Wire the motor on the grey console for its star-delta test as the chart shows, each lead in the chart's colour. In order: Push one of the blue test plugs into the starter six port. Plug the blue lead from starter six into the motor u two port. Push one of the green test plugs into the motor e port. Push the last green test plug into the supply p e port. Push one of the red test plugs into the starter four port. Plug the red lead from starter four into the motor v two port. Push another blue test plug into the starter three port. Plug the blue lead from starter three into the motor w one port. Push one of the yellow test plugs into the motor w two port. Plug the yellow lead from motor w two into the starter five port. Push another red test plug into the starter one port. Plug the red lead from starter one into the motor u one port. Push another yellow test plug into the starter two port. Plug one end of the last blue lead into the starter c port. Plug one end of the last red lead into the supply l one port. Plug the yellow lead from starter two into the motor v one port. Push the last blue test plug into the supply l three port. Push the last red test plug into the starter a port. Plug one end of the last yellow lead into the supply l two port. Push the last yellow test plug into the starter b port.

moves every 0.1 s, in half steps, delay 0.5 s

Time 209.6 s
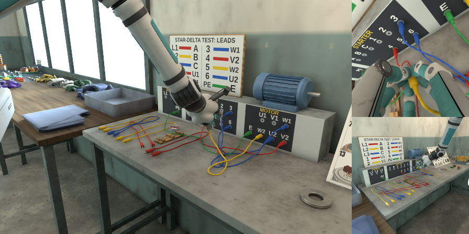C518 R531577474540552575455583466008t500491642i510496646m510509644r491510644l491497646e447464402

R508522517501502498500
hold
hold
hold
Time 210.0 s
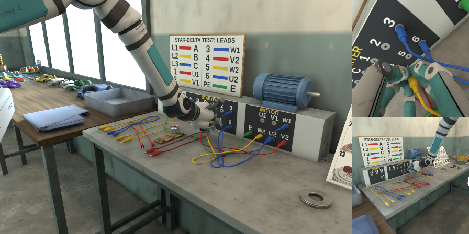C518 R536588493556544570451586485008t500491642i510496646m510509644r491510644l491497646e448478417

hold
R503498502
R505498506
R505498506
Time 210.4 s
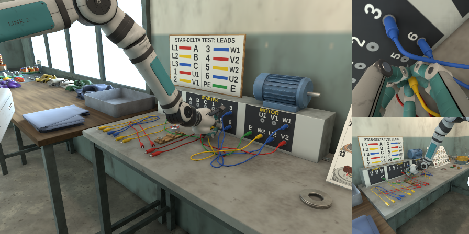C518 R538594498558543569451586487008t500491642i510496646m510509644r491510644l491497646e449485421

R507498505
R508496506
R508496506
R507498505
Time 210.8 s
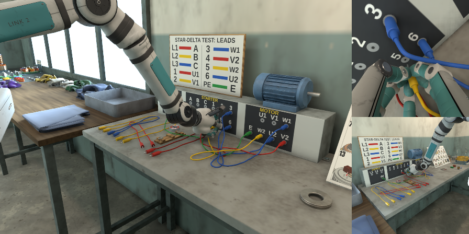C518 R538594499558543569451586487008t500491642i510496646m510509644r491510644l491497646e449486421

R507498505
R507498505
R507498507
R509498508
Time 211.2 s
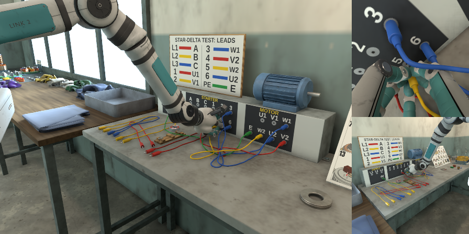C518 R540593501558543569451586487008t500491642i510496646m510509644r491510644l491497646e449487421

R510498510
R510498510
R512498511
R515498513
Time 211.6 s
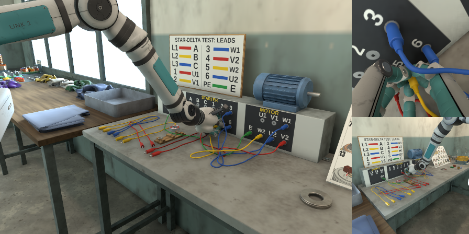C518 R541594502558543569451586487008t500491642i510496646m510509644r491510644l491497646e450489422

R517498514
R515500513
R500500500
hold
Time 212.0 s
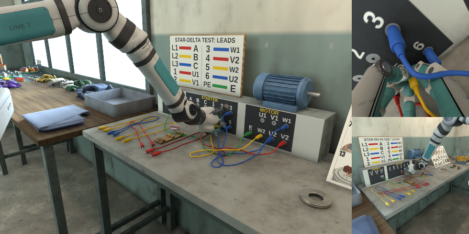C518 R542594503558543569451586487008t500492641i510497646m511509644r491510644l491497646e450490422

hold
hold
hold
hold
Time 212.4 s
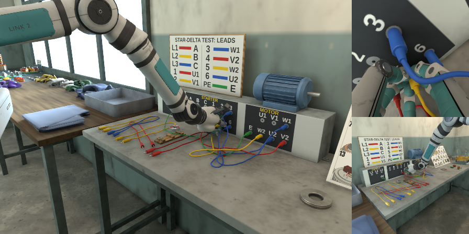C518 R543593503558543569451586487008t500492641i510497646m511509644r491510644l491498646e450491422

R498498499t500513491i470510474m480478478r518478479l531509473
R496498495t500503497i483505487m488488489r511488490l517505486
Rt500491503i502499497m498502499r501502499l497499497
R493498493t500486505i511497501m502509502r496508503l488496501
R480494479i512497501m503510503r496510503l487496501
R463486462498498499500i512498502m502510502r496509503
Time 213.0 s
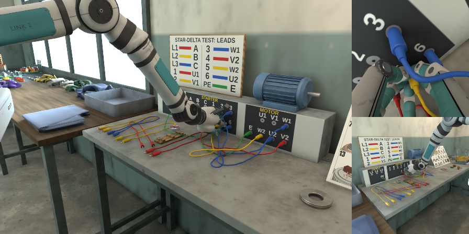C518 R543593503558543569451586487008t500492641i510497646m511509644r491510644l491497646e450490422

R444464447491484492500i510499502r497506502l496499501
R431444441482464483500i502500500m500502500r499501500
R433438452476446474500i499500500m500499500r500499500
R441440469472432466500i497500500m499498500
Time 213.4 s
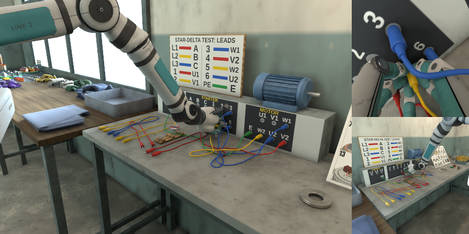C518 R542594502558543569451586487020t500482645i514494645m512514645r489514645l485495645e450490422

R449446482471424461500l501500500
R455452488472420456500
R456456494471420454500m500499500
R457460502470418452500
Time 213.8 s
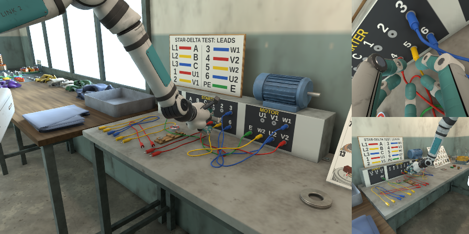C518 R529585492550545574463588471032t500477647i524493647m514521647r486520647l478493647e447476416

R455464513470414452500
R455474523468410451500
R458482529465410449500
R461490536463412448500
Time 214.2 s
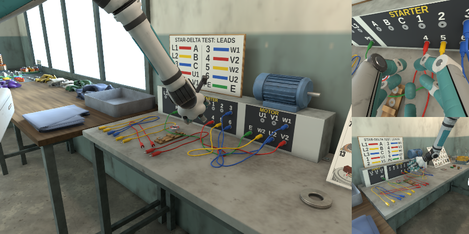C518 R517575489519552583515582445030t500477647i522493647m513519647r486519647l478493647e446465408

R460500541462412450500
R456512540460412453500
R454524539456414455500
R453534533454418457500
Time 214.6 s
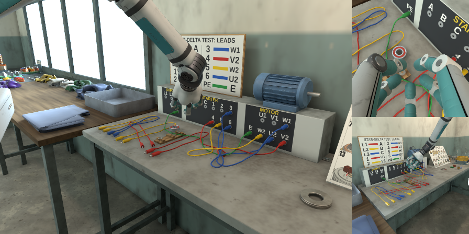C518 R506569492490569571574553459030t500477647i521493647m513518647r486519647l479493647e443462408

R454542529457426463500
R461542522466444472500
R471536514476462481500
R483518503487482491500
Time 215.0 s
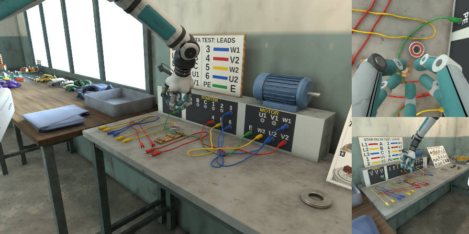C518 R497571500483591537598514510030t500477647i521493647m513518647r486519647l479493647e438464419

hold
R499496497500500500500
hold
hold
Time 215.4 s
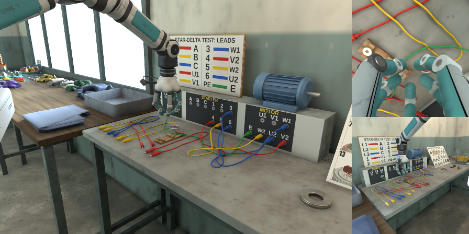C518 R488581505497600503583500555030t500477647i521493647m513518647r486519647l479493647e431471433

R499522497500508500500t500501500r501499500
R501546498503514499500
R501560498503514499500
R501558498500512500500
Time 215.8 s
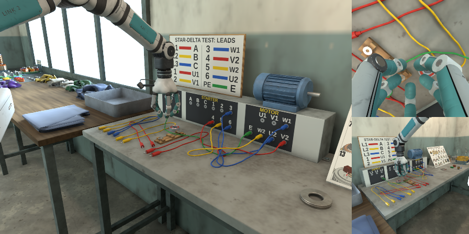C518 R487582506500600499581501559030t500477647i521493647m513518647r486519647l479493647e429473436

R501546498500508500500
R501532498
R499522497
R498520496
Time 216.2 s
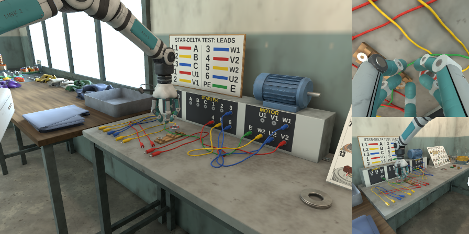C518 R487589506500600500584500554029t500478647i521493647m513518647r487518647l479493647e430476437

hold
R499502497
Rl500501500
hold
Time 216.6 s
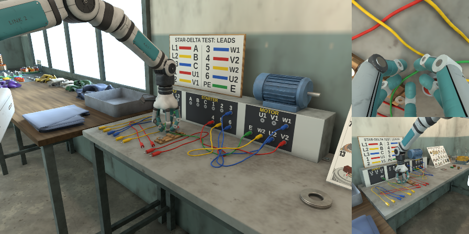C518 R488599506500600500587500550029t500478647i521493647m513518647r487518647l479493647e432483439

Rt500502500i498501500m499498500r501498500l501501500
Rt500505500i495502500m497496500r503496500l504502500
Rt500505500r503496500l504502500
Rt500505500i495502500m497496500r503496500l505502500
Rt500505500i495502500m496496500r503495500l505502500
Rt500505500i495502500m497496500r503495500l505502500
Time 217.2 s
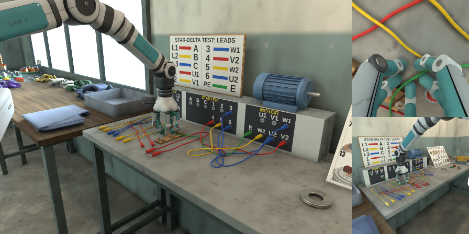C518 R488601506500600500587500550028t500478647i521493647m513518647r487518647l479493646e432484439

Rt500505500i494502500m496495500r504495500l506502500
Rt500505500i493502499m496495499r504494499l506502499
Rt500505500i492503499m495494499r505494499l507503499
Rt500506499i491503499m494493499r506492500l508503498
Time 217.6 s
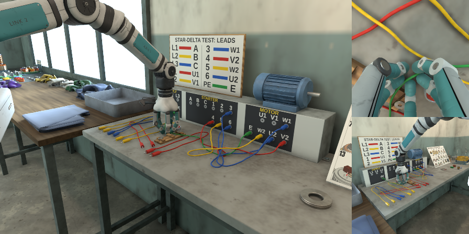C518 R488601506500600500587500550017t500484647i516495647m510514647r490514647l484495647e432484439

Rt500506500i492503500m494492501r506492500l504502498
Rt500507499i496501497m494491499r506492499
Rt500508500m494491497r503496497
Ri490504496r506493496l508504496
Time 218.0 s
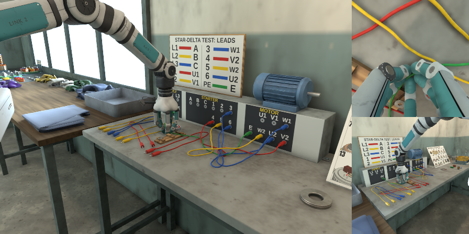C518 R488600506500600500587500550009t500490647i514496649m508511648r492511649l486495649e432484439

Rt500508494i483506495m492488493r509489493l514507493
Rt500510492i478507492m488484490r513484490l519508490
Rt500511492i477507490m487483489r514483489l519508489
Rr513483489
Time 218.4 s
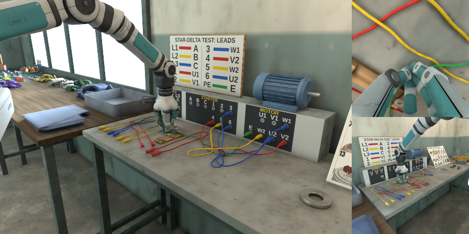C518 R488600506500600501587500550000t500494648i512496650m505508651r494507651l486494649e432484439

hold
hold
R492500494
R488490492497500501500
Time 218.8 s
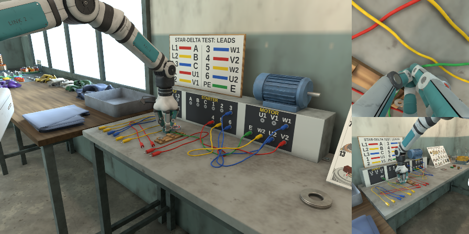C518 R488600506500600501587500550000t500497647i510498652m506508652r495506651l489495649e432484439

R488474492
R491460492
R494458491
R494468491
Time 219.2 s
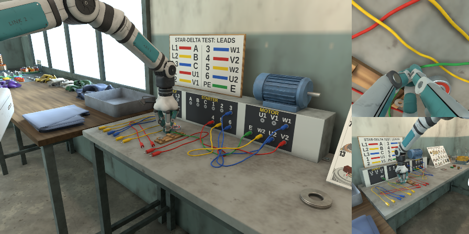C518 R488600506500600501587500550000t500497647i509498651m505508652r495507651l489495649e432484439

R496480495
hold
hold
hold
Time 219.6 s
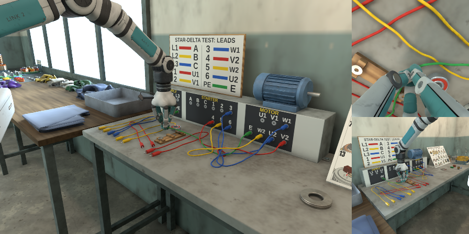C518 R486594505500600500587500550000t500497647i510498651m505508652r495506651l489495649e431479438

hold
hold
hold
R501496496
hold
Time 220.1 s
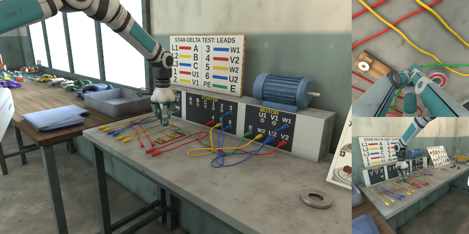C518 R486591504500600499587501550000t500497647i510498651m505508652r495506651l489495649e430476437

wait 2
R504486501
R512470501504498498500
R524458504508492491500
R537456506516488484500
R548464511519482479500
R557478512520478475500
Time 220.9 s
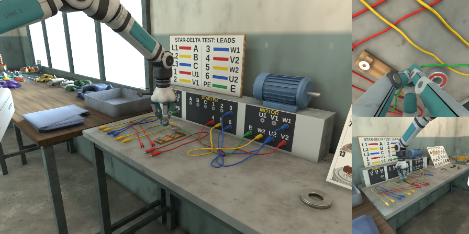C518 R486591504500600499587501550000t500497647i510498651m505508652r495506651l489495649e430476437

R562496516518476474500
R562510516515478474500
R555528516511484481500
R543544515507490486500
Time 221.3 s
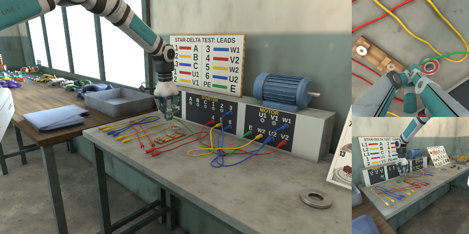C518 R491583506506600506584492554000t500497647i510498651m505508652r495506651l489495649e430471434

R529554510
R517554507
R509544504
R504532501
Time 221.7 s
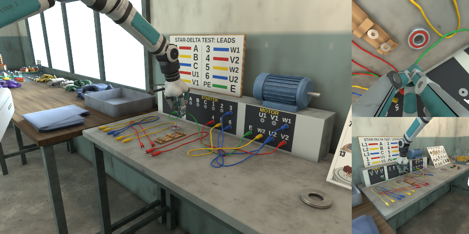C518 R505582510522595521570470565000t500497647i510498651m505508652r495506651l489495649e432471432

R501514498
hold
hold
hold
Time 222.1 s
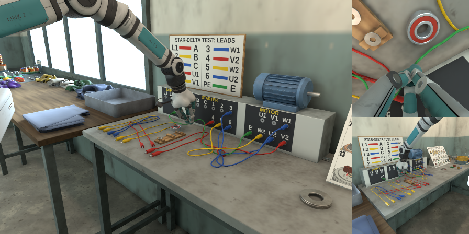C518 R512593513526593525565464567000t500497647i510498651m505508652r495506651l489495649e436481434

hold
hold
hold
R499498497t500508495i480506490m488483490r512485490l516507490
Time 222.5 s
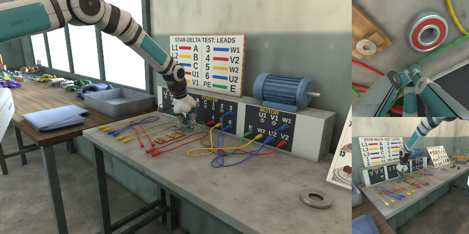C518 R513598514527593525565463566000t500497647i510498651m505508652r495506651l489495649e437485435

Rt500496498i492502495m496494495r504495495l505503494
Rt500481500i513495499m509512499r491514500l490498497
Rt500475500i519493496m513517496r488518497l483496498
Rt500477502i521494495r487519495l483497499
Rt500488500i513496496m508511497r491512496l488497500
Ri506499499m503505499r496505499l496499501
Ri501500500r499501501
hold
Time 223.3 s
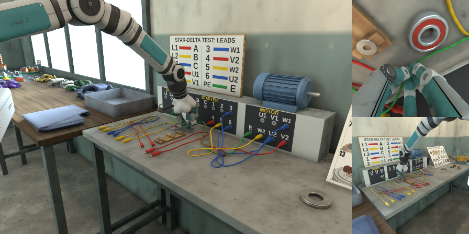C518 R513598514527593525565463566010t500488646i513495651m508511650r492510650l485493646e437485435

Rr501499500
hold
hold
hold
hold
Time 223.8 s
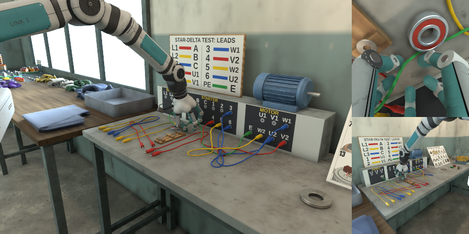C518 R513598514527593525565463566044t500470646i529491647m517524647r482525647l471490647e437485435

R498492499
R498480496
R496462492
R492444487499500502500
R486436478497500505500
R481434468490500510500
R479438459488500514500
R478448454487502515500l500500499
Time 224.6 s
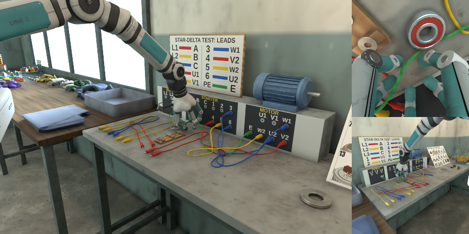C518 R513595513527593525565463566044t500470646i529491647m517524647r482524647l471491647e436484435

R478458454487502515500
R483470462489502512500
R488480475
R495490487496500502500
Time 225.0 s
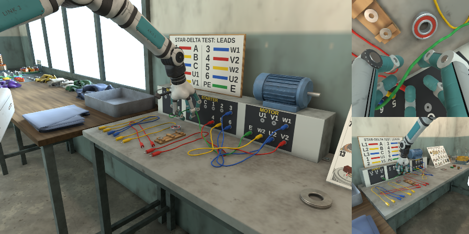C518 R510582508522595521567470568044t500470646i529491647m517524647r482524647l471491647e434473432

hold
hold
hold
R486504503501504503500t500502500i497501500m498497500r502498500l502501500
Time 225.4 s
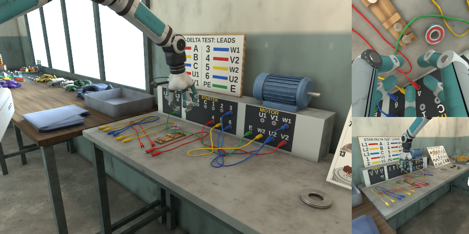C518 R506574500513598513570481569044t500470646i529491647m517524647r482524647l472491646e433467428

R472512510498510506500t500505500i495501500m497496500r503496500l504501500
R460520516495522511500i495501500m497495500r503496500
R452524520493534514500t500505500i495501500m497495500r503496500l504501500
R446528522491536513500t500504500i496502500m498497500r502497500l504502500
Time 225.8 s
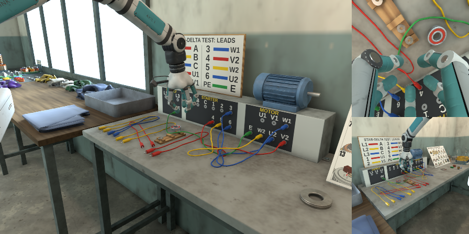C518 R505574499512599512570483569044t500470646i529491647m517524647r482524647l472491646e432466427

R449526518491534513500t500501500i499501500m499499500r500499500l501501500
R459520513493524510500t500503499i495502498m496495498r504495498l504502499
R472512510497512505500t500501500i499500500m500499500r501499500l501500500
R485506504499504502500t500501500i498500499m499498499r501498499
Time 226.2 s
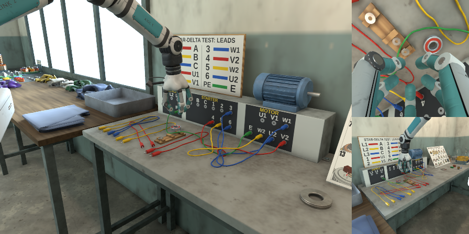C518 R499577502508599508579489560035t500475646i525492647m515520647r485521647l475491646e431468430

R496500499i501500501m501502501r499501501l500500501
R499498497500500500500m501502500
hold
R499500497l501500500
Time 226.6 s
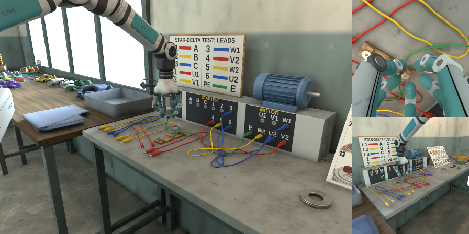C518 R489583506500600501591499542027t500478646i521494646m512516646r487517646l478493646e430473435

R499518497500502500500
R499540494500504500500
R499552494500506500500
R498552496
R498542496500502500500
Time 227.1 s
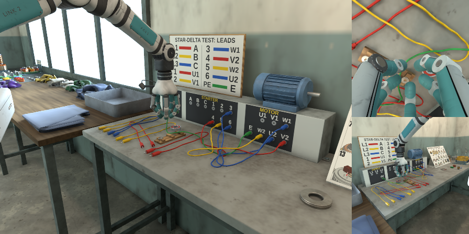C518 R487584506500600500591500541028t500478646i521493647m513518646r487518647l478493647e429474436

R499530497
R499522497
R499518497
hold
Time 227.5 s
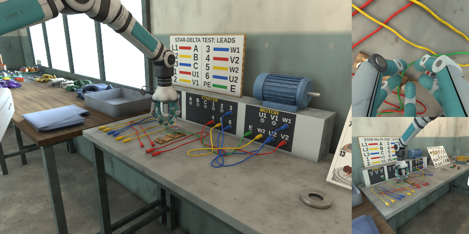C518 R487591506500600500592500539028t500478646i521493647m513518646r487518647l479493647e431478437

R499500497
hold
hold
Rt500501501i498500500m500499501r501499500l502501500
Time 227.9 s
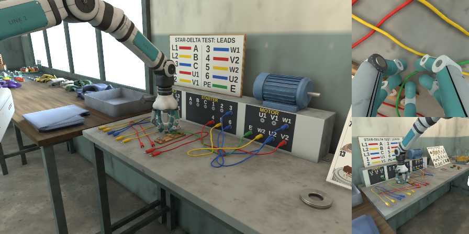C518 R487600506500600500593500538028t500478646i521493647m513518646r487518647l479493647e432483439

Rt500504501i495501500m498497501r503496500l505502500
Rt500505500i495501500m497497500
Rt500506500i495502500m496495500r503496500l505502500
Rt500506500i494502500m496495500r503495500l505502500
Rt500506500i495502500r503495500l505502500
Rt500506499i494502499m496495499r504495499l506502499
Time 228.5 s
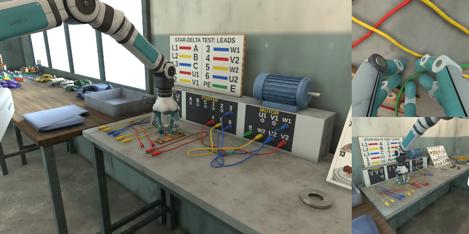C518 R487601506500600500593500538027t500478647i521494647m513518646r487517647l479493647e432484439

Rt500506499i494502499m496495499r504495499l506502499
Rt500506499i494502499m497495499r504495499l506502499
Rt500506500i494502501m497495500r504494500l507502500
Rt500507499i492502501m496493501r505493501l508503501
